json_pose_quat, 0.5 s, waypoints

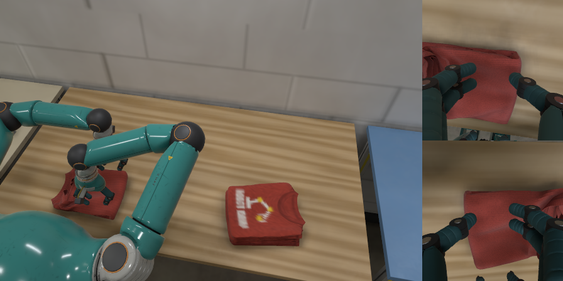R 309 7 86, -1 9 -100, -11 99 9, 42, tips 0 -30 145, 12 29 147, -12 29 146. L 448 22 86, -1 8 -100, 11 -99 -8, 42, tips 0 30 146, 12 -29 147, -12 -29 147. Base. Camera -154 -503 1049, 63 17 -76, 25 -97 -1
{"right": {"position": [0.309, 0.007, 0.086], "rotation": [0.001, 0.056, -0.997, -0.043], "gripper": 0.042, "thumb": [0.000, -0.030, 0.145], "index": [0.012, 0.029, 0.147], "middle": [-0.012, 0.029, 0.146]}, "left": {"position": [0.448, 0.022, 0.086], "rotation": [0.042, -0.998, -0.056, 0.001], "gripper": 0.042, "thumb": [0.000, 0.030, 0.146], "index": [0.012, -0.029, 0.147], "middle": [-0.012, -0.029, 0.147]}, "base": [0.000, 0.000, 0.000]}

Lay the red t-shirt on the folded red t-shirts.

{"right": {"position": [0.314, -0.033, 0.053], "rotation": [0.004, 0.057, -0.995, -0.078], "middle": [-0.012, 0.030, 0.147]}, "left": {"position": [0.453, -0.019, 0.054], "rotation": [0.078, -0.995, -0.056, 0.002], "thumb": [0.000, 0.030, 0.145], "index": [0.012, -0.029, 0.146]}}
